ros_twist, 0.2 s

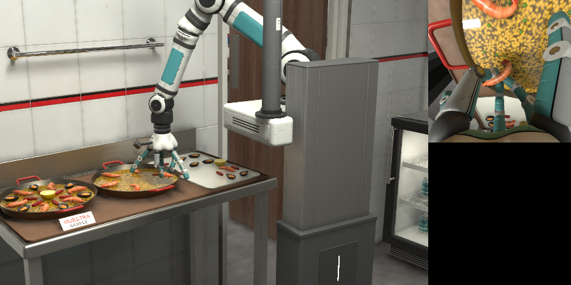R 443 301 69, 0 0 -100, 64 -77 0, 15, tips 0 -15 147, 105 -35 135, 9 12 147, -9 13 147, -105 -34 135. Base. Camera -1373 1090 705, 85 -46 -26, -48 -88 0

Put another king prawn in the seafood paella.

twist: {linear: {x: 0.011, y: 0.015, z: -0.073}, angular: {x: -0.01, y: 0.01, z: -0.04}}
gripper: {position: 0.000}
thumb: {thumb_x: 0.000, thumb_y: 0.000, thumb_z: 0.000}
index: {index_x: 0.000, index_y: 0.000, index_z: 0.000}
middle: {middle_x: 0.000, middle_y: 0.000, middle_z: 0.000}
ring: {ring_x: 0.000, ring_y: 0.000, ring_z: 0.000}
little: {little_x: 0.000, little_y: 0.000, little_z: 0.000}
cmd_vel: {linear: {x: 0.000, y: 0.000}, angular: {z: 0.00}}
